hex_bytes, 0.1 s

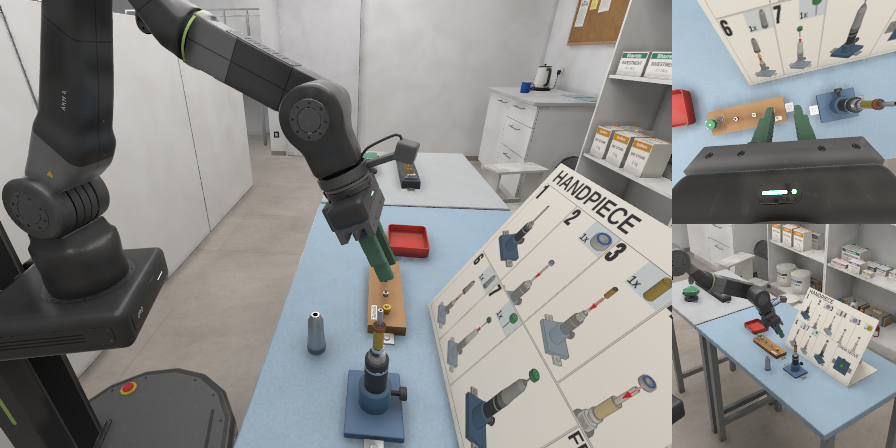R 70 271 410, 42 90 -9, -23 1 -97, 28. Camera 1254, 0 45 89, 100 0 0

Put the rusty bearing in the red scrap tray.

8588E27757DA800856BFD
